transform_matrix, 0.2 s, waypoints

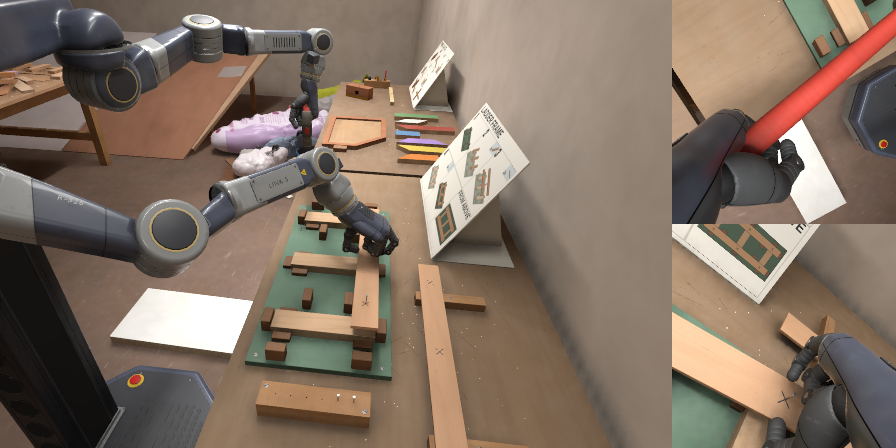R 614 167 54, 0 0 -100, 100 -1 0, 25, tips 17 19 107, 17 74 108, 6 45 63, -11 43 56, -22 41 51. L 358 569 195, -74 -24 -62, -66 8 75, 0, tips 35 -65 102, 21 -42 64, 5 -40 64, -10 -37 60, -22 -34 57. Base. Camera 597 -510 573, -7 83 -55, 99 10 3
right matrix: 0.011 1.000 0.002 0.614 1.000 -0.011 0.004 0.167 0.004 0.002 -1.000 0.054; gripper: 0.025; thumb: 0.017 0.019 0.107; index: 0.017 0.074 0.108; middle: 0.006 0.045 0.063; ring: -0.011 0.043 0.056; little: -0.022 0.041 0.051
left matrix: 0.128 -0.655 -0.744 0.358 -0.968 0.082 -0.238 0.569 0.217 0.751 -0.624 0.195; gripper: 0.000; thumb: 0.035 -0.065 0.102; index: 0.021 -0.042 0.064; middle: 0.005 -0.040 0.064; ring: -0.010 -0.037 0.060; little: -0.022 -0.034 0.057
base: 0.000 0.000 0.000

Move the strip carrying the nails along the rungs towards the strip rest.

right matrix: 0.025 1.000 0.000 0.614 0.999 -0.025 0.029 0.167 0.029 -0.001 -1.000 0.052; gripper: 0.010; thumb: 0.017 0.029 0.104; index: 0.018 0.064 0.104; middle: 0.006 0.045 0.064
left matrix: 0.125 -0.663 -0.738 0.358 -0.964 0.094 -0.248 0.569 0.234 0.743 -0.627 0.196; thumb: 0.034 -0.066 0.101; index: 0.022 -0.043 0.061; middle: 0.005 -0.041 0.063; ring: -0.010 -0.044 0.052; little: -0.023 -0.041 0.048
